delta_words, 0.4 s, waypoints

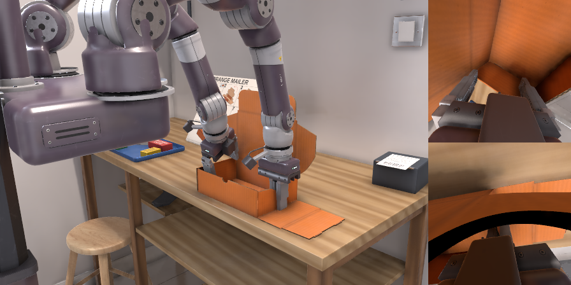R 152 412 908, 4 100 3, 66 0 -75, 6. L 15 366 1072, 12 87 47, -63 44 -65, 94. Base. Camera 428, -1 26 96, 100 3 0

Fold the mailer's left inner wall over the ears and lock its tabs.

R left 1 down 8 near 1 tipaway 0 close 6 L left 8 down 9 away 6 tipnear 2 cw 2 tipleft 3 B500500500
